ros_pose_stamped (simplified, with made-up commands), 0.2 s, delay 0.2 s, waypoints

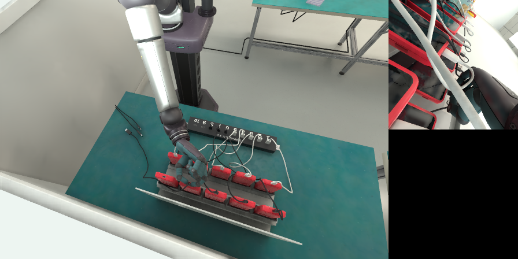R 725 302 209, 99 4 -10, -4 100 3, 2, tips 16 35 106, 18 57 109, 7 45 63, -10 43 56, -22 41 51. Base. Camera 796 372 754, -42 -18 -89, -28 96 -6
pose: {position: {x: 0.7254, y: 0.3021, z: 0.2086}, orientation: {x: -0.004, y: 0.741, z: 0.023, w: 0.671}}
gripper: {position: 0.0015}
thumb: {thumb_x: 0.0164, thumb_y: 0.0346, thumb_z: 0.1063}
index: {index_x: 0.0183, index_y: 0.0572, index_z: 0.1093}
middle: {middle_x: 0.0065, middle_y: 0.0451, middle_z: 0.0625}
ring: {ring_x: -0.0103, ring_y: 0.0430, ring_z: 0.0563}
little: {little_x: -0.0219, little_y: 0.0414, little_z: 0.0513}
base: {forward: 0.0000, left: 0.0000, turn_left: 0.000}

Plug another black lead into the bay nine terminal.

pose: {position: {x: 0.7264, y: 0.3006, z: 0.2051}, orientation: {x: -0.005, y: 0.750, z: 0.062, w: 0.659}}
gripper: {position: 0.0000}
thumb: {thumb_x: 0.0198, thumb_y: 0.0529, thumb_z: 0.0941}
index: {index_x: 0.0224, index_y: 0.0380, index_z: 0.0953}
ring: {ring_x: -0.0106, ring_y: 0.0425, ring_z: 0.0558}
little: {little_x: -0.0213, little_y: 0.0406, little_z: 0.0515}
base: {forward: -0.0001, left: 0.0002, turn_left: 0.000}
